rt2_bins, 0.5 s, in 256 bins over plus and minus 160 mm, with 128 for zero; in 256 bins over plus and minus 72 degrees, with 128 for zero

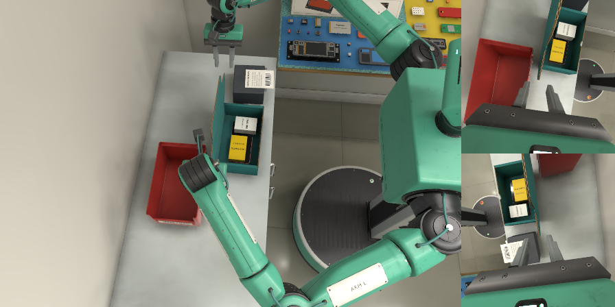R 642 -237 224, -1 31 -95, 100 1 -1, 34. L 648 111 196, 1 -39 -92, -100 -1 -1, 34. Base. Camera 526 465 1151, 6 -39 -92, -99 -10 -3

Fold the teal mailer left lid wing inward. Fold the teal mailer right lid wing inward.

0 130 137 103 128 128 127 175 128 114 105 128 128 124 176 128 128 128
